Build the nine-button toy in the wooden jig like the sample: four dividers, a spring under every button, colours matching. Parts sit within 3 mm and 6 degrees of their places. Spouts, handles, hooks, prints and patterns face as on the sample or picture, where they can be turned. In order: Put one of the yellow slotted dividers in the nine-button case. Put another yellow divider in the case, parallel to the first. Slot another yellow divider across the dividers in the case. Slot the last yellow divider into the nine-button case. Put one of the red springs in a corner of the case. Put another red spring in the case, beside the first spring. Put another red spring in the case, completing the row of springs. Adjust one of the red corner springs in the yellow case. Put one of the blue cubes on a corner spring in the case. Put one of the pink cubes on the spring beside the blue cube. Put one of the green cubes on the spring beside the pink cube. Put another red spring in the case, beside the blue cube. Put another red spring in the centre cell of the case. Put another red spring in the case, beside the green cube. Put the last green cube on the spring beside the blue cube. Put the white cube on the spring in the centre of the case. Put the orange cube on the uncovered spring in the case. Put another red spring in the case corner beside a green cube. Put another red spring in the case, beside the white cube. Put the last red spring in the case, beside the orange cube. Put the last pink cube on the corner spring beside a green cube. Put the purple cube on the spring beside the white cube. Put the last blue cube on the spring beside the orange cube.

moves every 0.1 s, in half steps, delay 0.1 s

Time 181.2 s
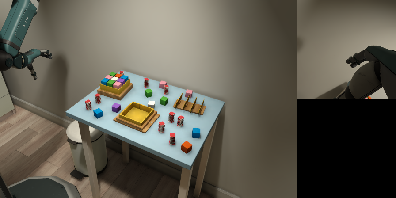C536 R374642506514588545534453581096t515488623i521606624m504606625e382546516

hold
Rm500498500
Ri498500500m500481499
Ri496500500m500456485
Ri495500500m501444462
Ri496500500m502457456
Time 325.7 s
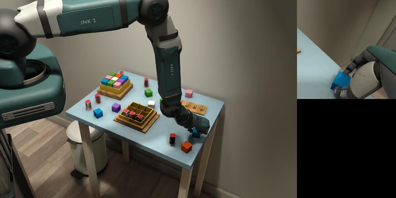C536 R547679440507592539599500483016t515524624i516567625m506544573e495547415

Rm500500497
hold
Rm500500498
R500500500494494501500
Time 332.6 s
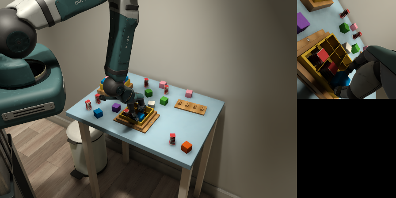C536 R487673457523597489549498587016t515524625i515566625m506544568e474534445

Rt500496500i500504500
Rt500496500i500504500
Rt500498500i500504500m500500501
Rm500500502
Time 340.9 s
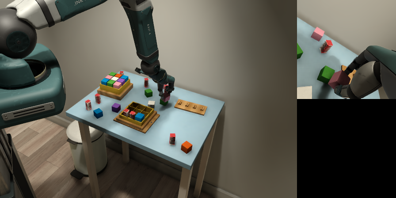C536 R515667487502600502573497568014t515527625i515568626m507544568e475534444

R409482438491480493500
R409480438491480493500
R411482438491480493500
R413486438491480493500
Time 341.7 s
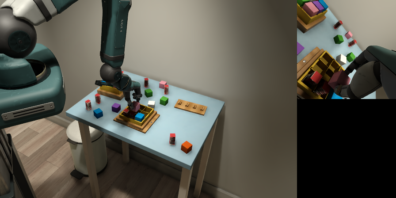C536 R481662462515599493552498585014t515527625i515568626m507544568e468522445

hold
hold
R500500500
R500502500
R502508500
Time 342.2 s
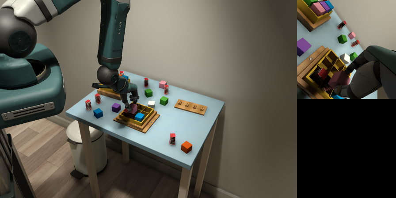C536 R479663461515599493550499586014t515527625i515568626m507544568e468524447

R502514500500500502500
R500520498
R500526498
R502524498500500500500
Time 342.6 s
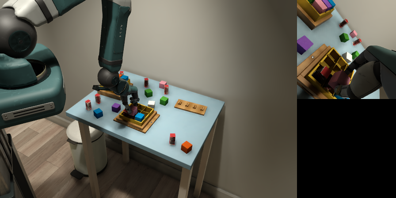C536 R479667461515599492551499586014t515527625i515568626m507544568e468526447

R502520500
R500518500
R500518500
R501512496500502500500
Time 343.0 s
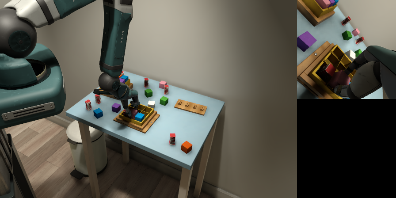C536 R480671461515599492551499586014t515527625i515568626m507544568e470531448

R501504492
hold
hold
R499500504
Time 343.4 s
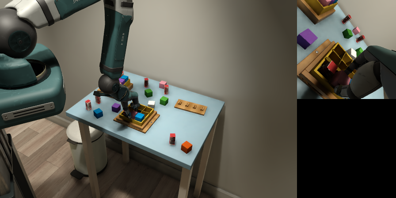C536 R480672460515599492552499586014t515527625i515568626m507544568e471533448

R499500508
hold
R500498502500500500500
hold
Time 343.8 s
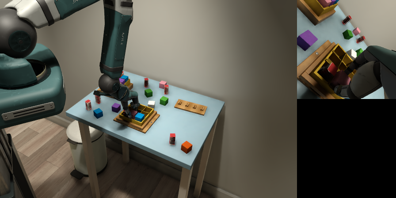C536 R480672461514599492551499586014t515527625i515568626m507544568e470533449

hold
Rt501504499i501496499
Rt500501500i500499500
Rt500499500i500501500
Rt500497500i500503500
Rt500495500i500505500
hold
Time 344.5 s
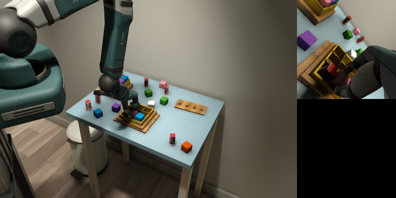C536 R480672461514599492551499586016t515525625i515569626m507544568e470533449

Ri500502500m500500502
Rm500500504
Rm500500505
Rm500499503
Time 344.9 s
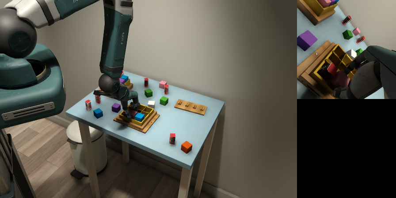C536 R480672461514599492551499586022t515521625i515573626m507544570e470533449

Rm500500502
hold
hold
R505478505t500498500i500502500m500500501
R515460512
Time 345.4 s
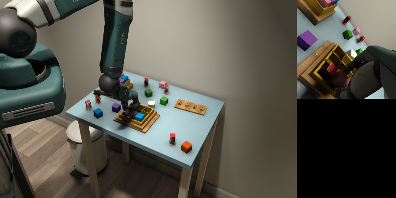C536 R480672461514599492551499586022t515521625i515573626m507543573e470533449

R536464535
R561482561500502500500
R575498575500502502500
R579506577500502502500
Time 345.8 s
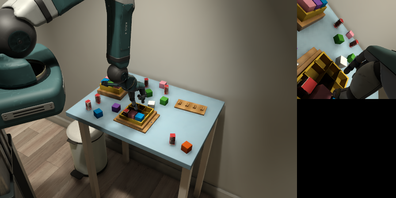C536 R489666470514599492552499586025t515519625i515575626m507543574e469526447

R579510577
R579510575502502500500
R575510573
R570510568500502500500
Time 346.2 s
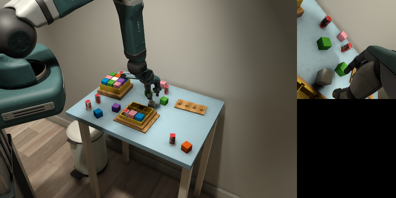C536 R506668487513599492553500585025t515519625i515575626m507543574e470530447

R557508556
R541504540
R521502521
hold
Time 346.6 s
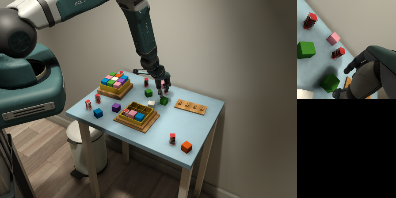C536 R516670497513599491554501584025t515519625i515575626m507543574e472537449

hold
hold
R500512500502502500500
R500526500502504502500
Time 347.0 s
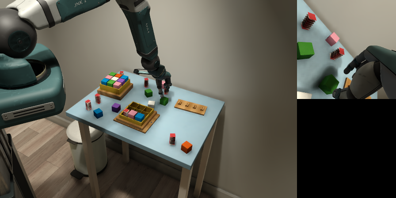C536 R517670497513599492554500584025t515519625i515575626m507543574e472537449

R500536498502504502500
R500536500
R500530500
R500520500
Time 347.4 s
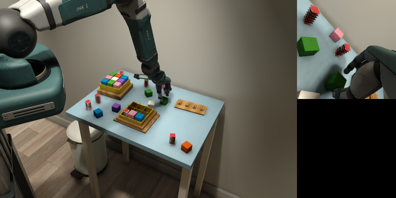C536 R517677497511599492555500583025t515519625i515575626m507543574e473543449

R500512498
hold
R500500500
Rt500507500i500494500
hold
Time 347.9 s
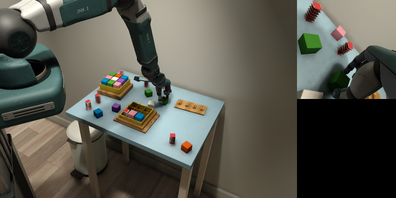C536 R517679497512599492555500583025t515519625i515575626m507543574e473546450

Ri500494500
Rt500506500i500493500
Rt500505500i500493500
Rt500503499i500496499
